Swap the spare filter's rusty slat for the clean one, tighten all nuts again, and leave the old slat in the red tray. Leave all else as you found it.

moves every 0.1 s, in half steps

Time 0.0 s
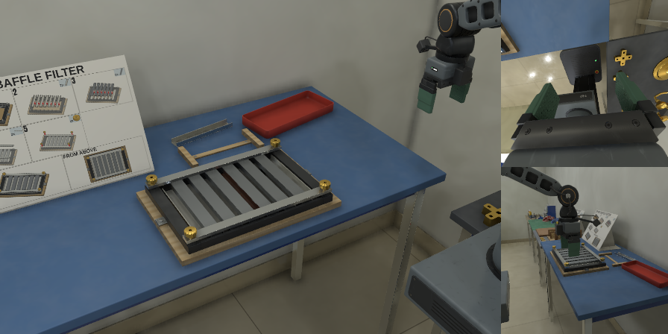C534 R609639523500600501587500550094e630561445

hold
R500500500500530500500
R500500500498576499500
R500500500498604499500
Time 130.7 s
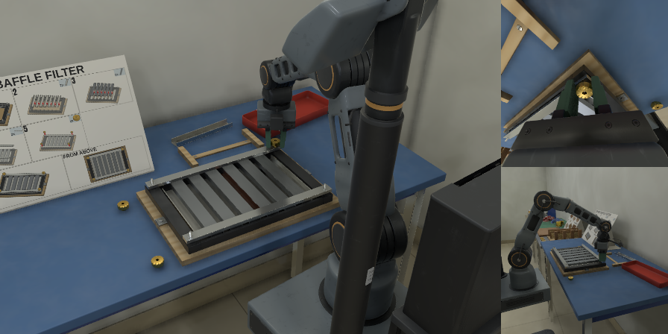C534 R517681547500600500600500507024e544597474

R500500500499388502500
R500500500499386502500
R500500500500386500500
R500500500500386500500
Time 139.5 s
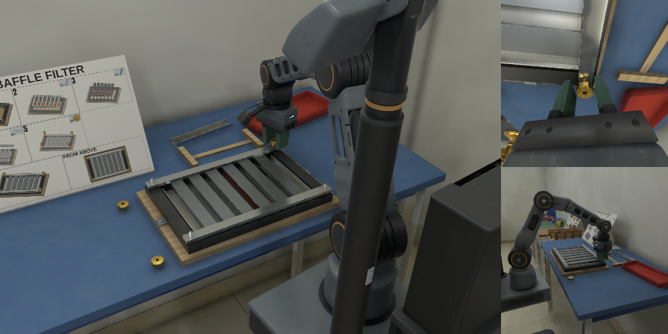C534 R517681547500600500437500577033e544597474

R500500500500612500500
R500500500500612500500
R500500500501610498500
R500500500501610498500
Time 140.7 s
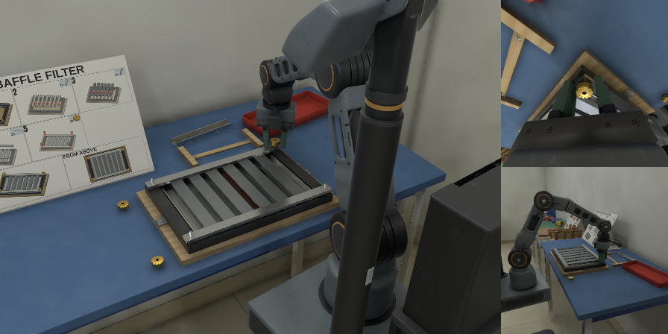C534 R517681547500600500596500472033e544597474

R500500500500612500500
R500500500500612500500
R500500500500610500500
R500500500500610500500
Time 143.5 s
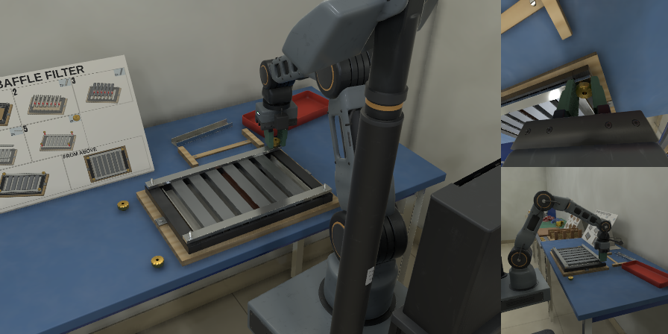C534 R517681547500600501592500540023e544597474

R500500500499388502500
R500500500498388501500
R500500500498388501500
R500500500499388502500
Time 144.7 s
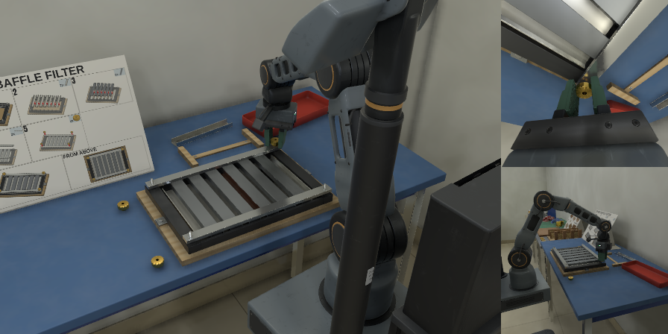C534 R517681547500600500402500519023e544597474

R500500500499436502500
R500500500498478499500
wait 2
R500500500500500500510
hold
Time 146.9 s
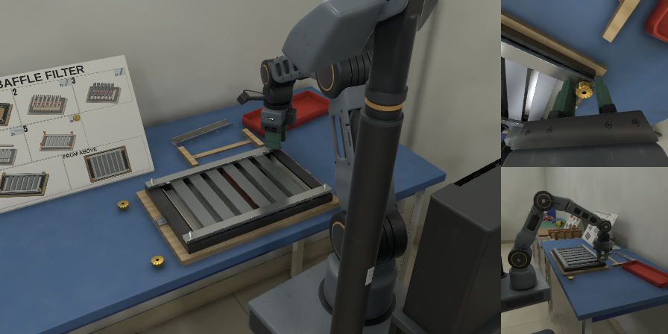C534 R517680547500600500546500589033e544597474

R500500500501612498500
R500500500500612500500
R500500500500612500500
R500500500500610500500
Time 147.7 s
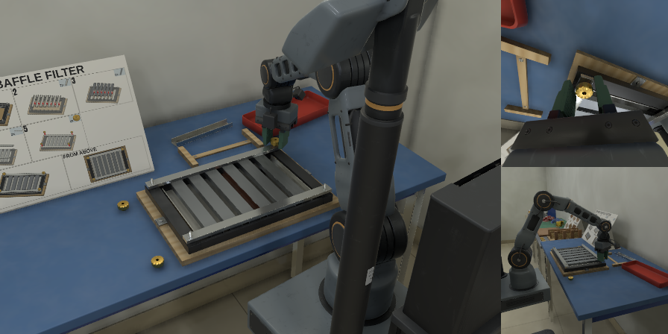C534 R517681547500600500583500444033e544597474

R500500500501612498500
R500500500500610500500
R500500500500610500500
R500500500500612500500
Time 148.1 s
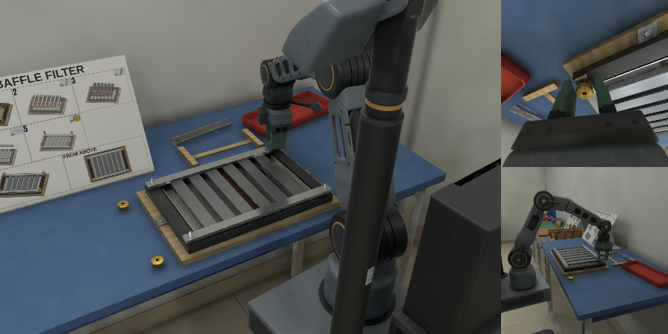C534 R517681547500600500513500401033e544597474

R500500500501612498500
R500500500501612498500
R500500500500604500467
R500500500500564500500
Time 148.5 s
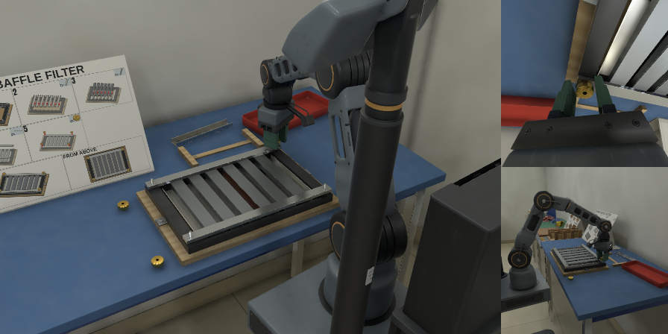C534 R517681547500600500439500420033e544597474

R500500500500522500500
hold
hold
hold
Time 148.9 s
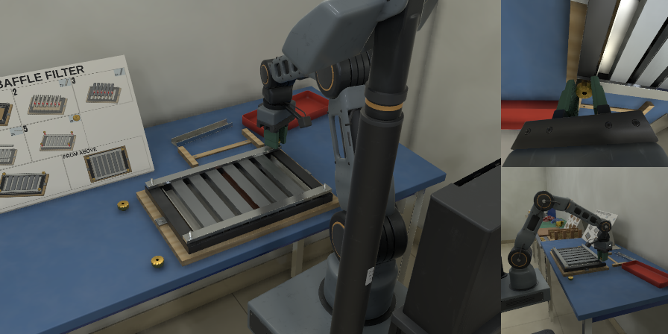C534 R517681547500600500436500423023e544597474

R500500500500492500500
R500500500500454500500
R500500500500412500500
R500500500500392500500
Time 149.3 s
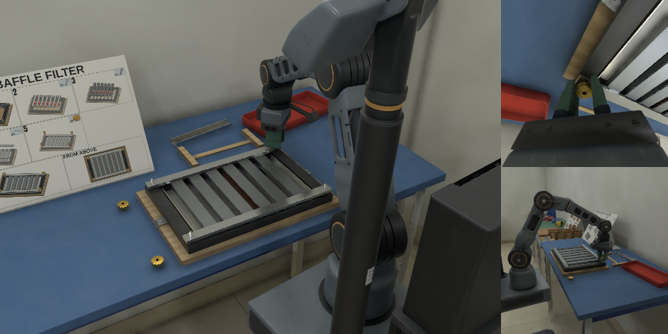C534 R517681547500600500476500403023e544597474

R500500500499388502500
R500500500499388502500
R500500500499388502500
R500500500499388502500
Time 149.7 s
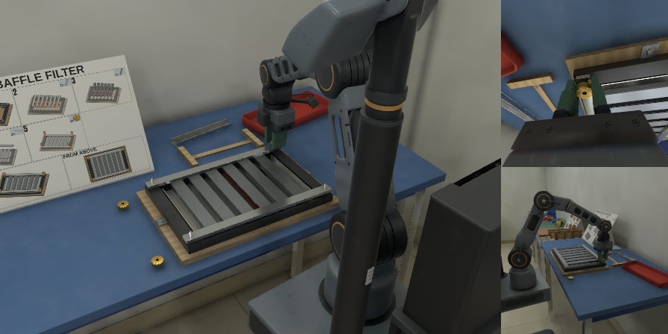C534 R517681547500600500557500418023e544597474

R500500500499388502500
R500500500499388502500
R500500500498390501500
R500500500498390501500
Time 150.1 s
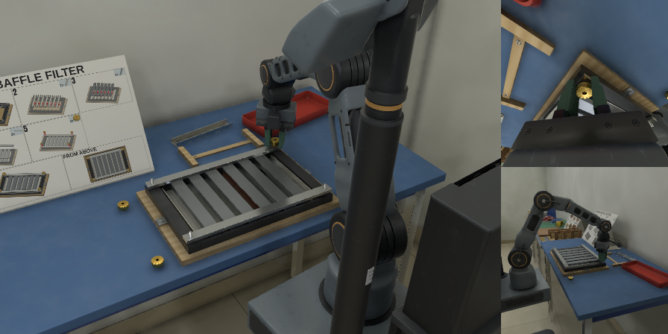C534 R517680547500600500599500488023e544597474

R500500500499388502500
R500500500500388500500
R500500500500388500500
R500500500499388502500
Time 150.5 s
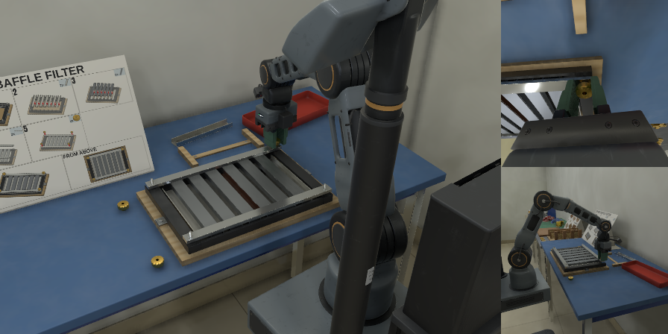C534 R517680547500600501581499558023e544597474

R500500500498388501500
R500500500498388501500
R500500500499390502500
R500500500499388502500
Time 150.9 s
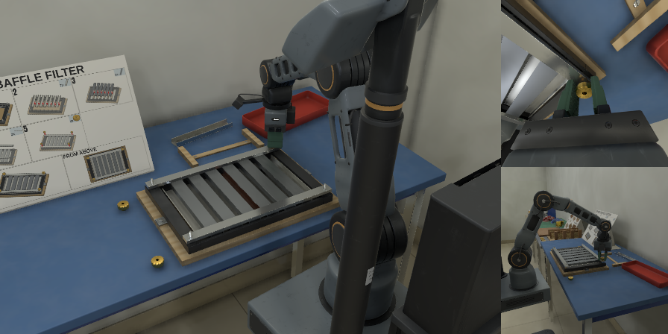C534 R517680547500600501500499600023e544597474

R502500501498388501500
R502500501498388501500
R502500501500390500500
R500500500500390500500
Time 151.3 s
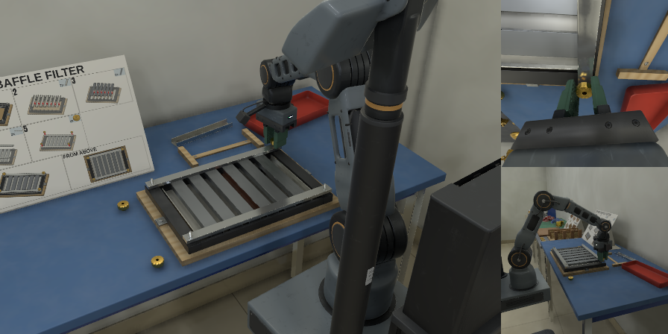C534 R517680547500600501425500566023e544597474

R500500500500388500500
R500500500500388500500
R500500500498396501500
R500500500498434501500
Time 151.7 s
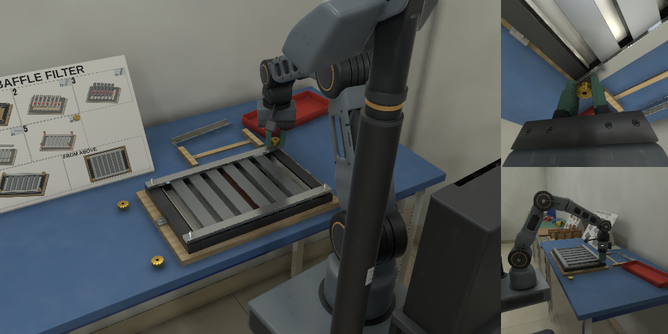C534 R517680547500600500400500494023e544597474

hold
R500500500500498500500
R502500501500500500500
R502500501500500500510
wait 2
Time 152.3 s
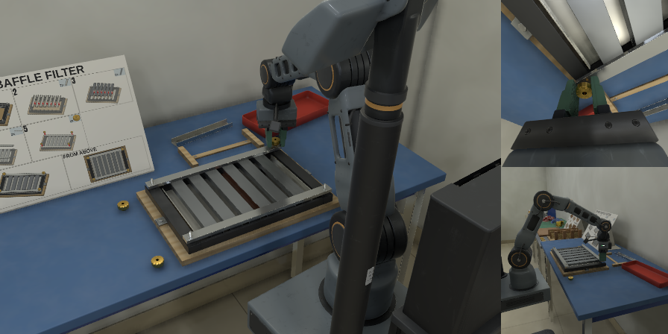C534 R517680547500600500400500490023e544597474

hold
hold
hold
R498500499500508500500
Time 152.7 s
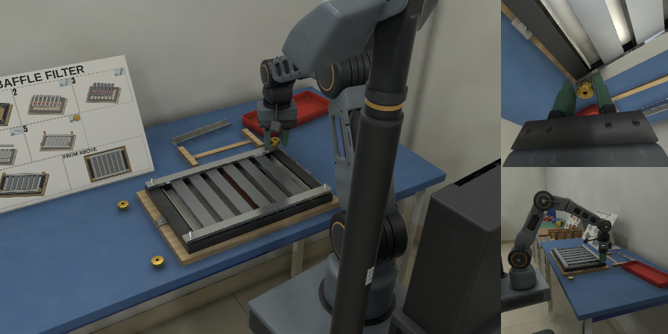C534 R517680547500600500400500491033e544597474

R498500499500546500500
R500500500500588500500
R500498500500608500500
R500498500501612498500
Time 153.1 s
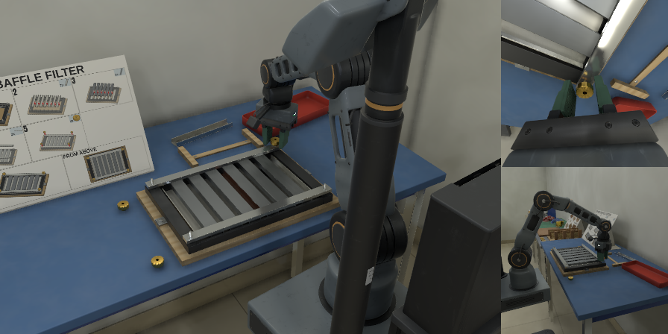C534 R517680547500600500416500554033e544597474

R500500500501612498500
R500502500500612500500
R500500500500612500500
R500500500500610500500
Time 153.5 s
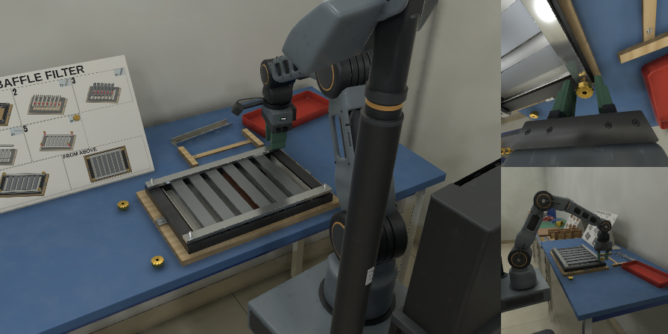C534 R517680547500600500474500597033e544597474

R500500500500610500500
R500500500501612498500
R500500500501612498500
R500500500500612500500
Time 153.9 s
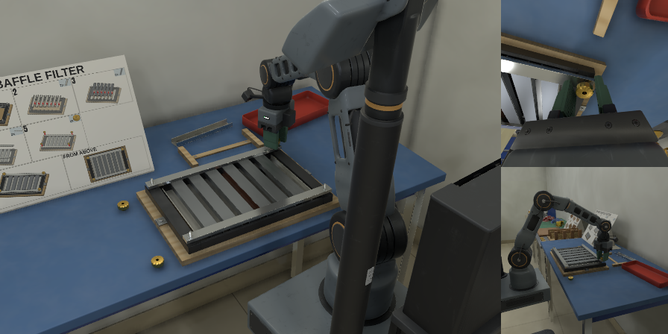C534 R517680547500600500563500577033e544597474

R500500500500612500500
R500498500500610500500
R500500500500610500500
R500500500500612500500
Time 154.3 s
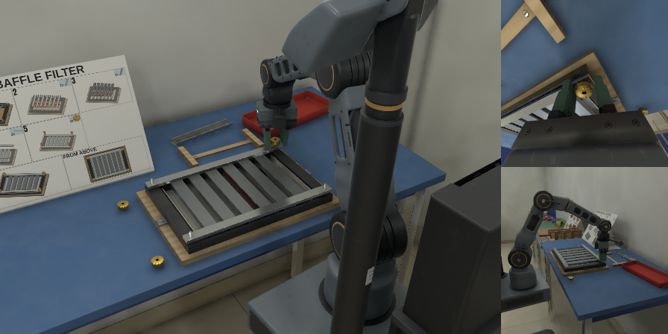C534 R517680547500600500600500504033e544597474

R500500500500612500500
R500500500501612498500
R500500500501612498500
R500500500500610500500
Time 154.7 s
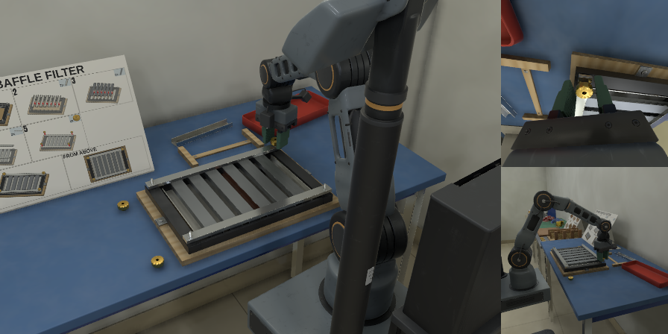C534 R517680547500600500569500428033e544597474

R500500500500610500500
R500500500500612500500
R500500500500612500500
R500500500501612498500
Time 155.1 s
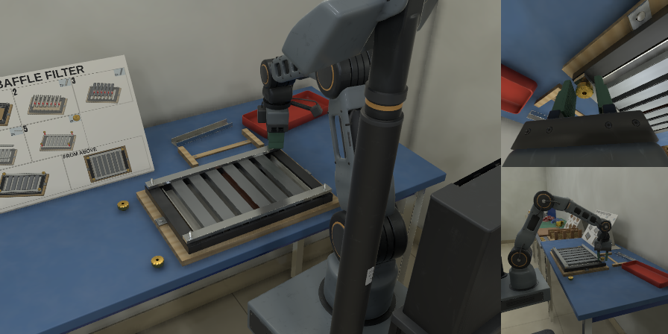C534 R517680547500600500492500400033e544597474

R500500500501612498500
R500500500500604500467
R500500500500564500500
R500500500500522500500
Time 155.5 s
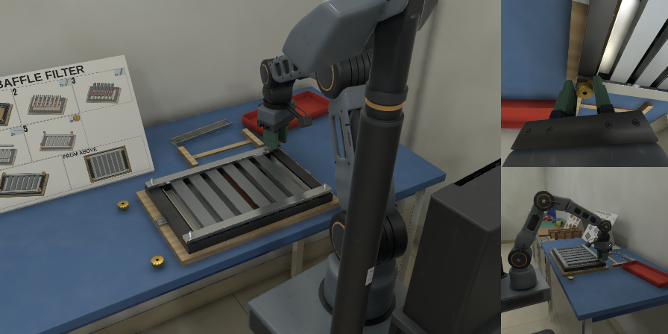C534 R517680547500600500436500423025e544597474

hold
hold
hold
R500500500500492500500
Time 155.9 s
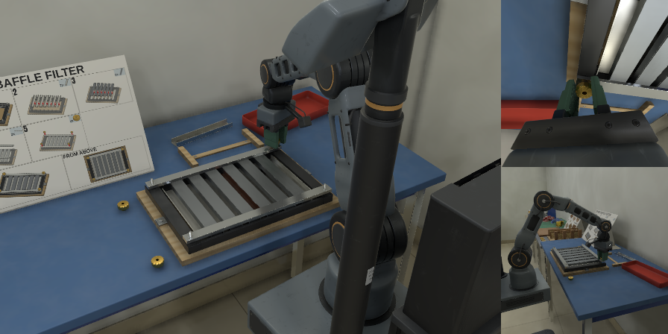C534 R517680547500600500437500423023e544597474

R500500500500452500500
R500500500500410500500
R500500500500392500500
R500500500499390502500
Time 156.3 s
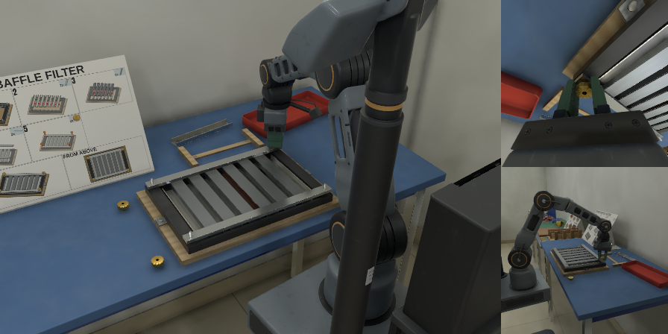C534 R517680547500600500497500400023e544597474

R500500500499390502500
R500500500499388502500
R500500500499388502500
R500500500499388502500
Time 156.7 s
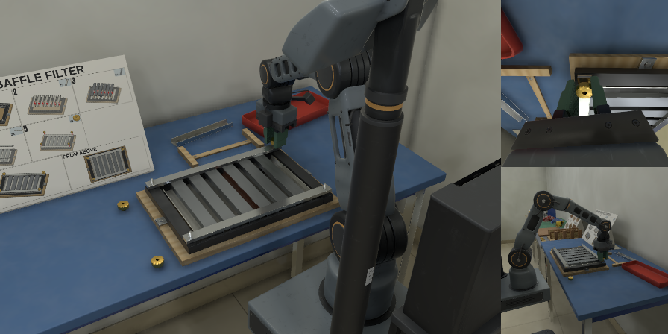C534 R517680547500600501573500432023e544597474

R500500500498388501500
R500500500498388501500
R500500500499388502500
R500500500500390500500
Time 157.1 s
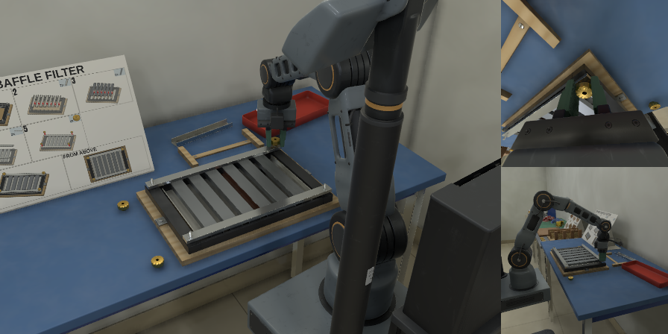C534 R517680547500600501600500499023e544597474

R500500500500390500500
R500500500498388501500
R500500500498388501500
R500500500499388502500
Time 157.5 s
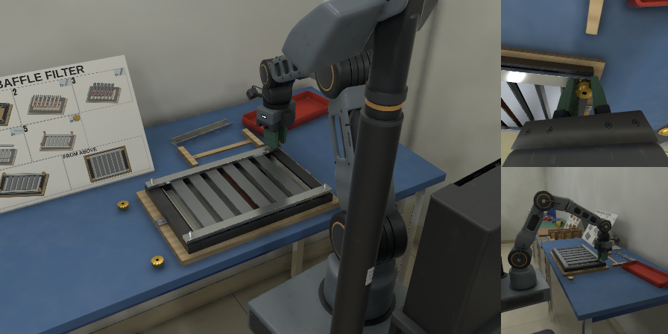C534 R517680547500600500567500574023e544597474

R500500500499388502500
R500500500499388502500
R500500500499388502500
R500500500498388501500
